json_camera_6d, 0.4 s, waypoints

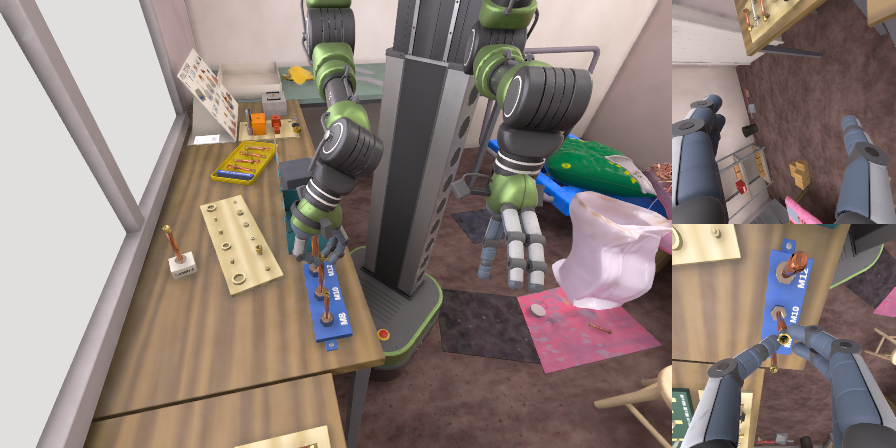R -28 68 621, 4 70 71, 88 -36 30, 9, tips 0 -12 145, 12 12 146, -12 17 146. L 236 71 448, -14 99 -7, 12 8 99, 126, tips 0 75 145, 12 -74 147, -12 -74 147. Base. Camera 601, 1 -76 -65
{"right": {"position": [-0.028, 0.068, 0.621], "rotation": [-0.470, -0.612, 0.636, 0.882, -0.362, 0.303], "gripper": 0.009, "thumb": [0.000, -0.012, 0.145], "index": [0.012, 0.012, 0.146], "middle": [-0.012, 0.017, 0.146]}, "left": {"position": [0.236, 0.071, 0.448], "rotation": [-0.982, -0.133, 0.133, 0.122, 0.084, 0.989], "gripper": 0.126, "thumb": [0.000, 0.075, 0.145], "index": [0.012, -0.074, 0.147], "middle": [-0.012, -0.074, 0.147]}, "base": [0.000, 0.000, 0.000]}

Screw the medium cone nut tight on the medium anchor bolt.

{"right": {"position": [-0.036, 0.066, 0.621], "rotation": [0.622, -0.536, 0.570, 0.780, 0.359, -0.513], "gripper": 0.000, "thumb": [0.000, -0.007, 0.144], "index": [0.012, 0.006, 0.144], "middle": [-0.012, 0.018, 0.146]}, "left": {"position": [0.236, 0.071, 0.448], "rotation": [-0.982, -0.135, 0.134, 0.124, 0.077, 0.989], "gripper": 0.126, "thumb": [0.000, 0.075, 0.145], "index": [0.012, -0.074, 0.147], "middle": [-0.012, -0.074, 0.147]}, "base": [0.000, 0.000, 0.000]}
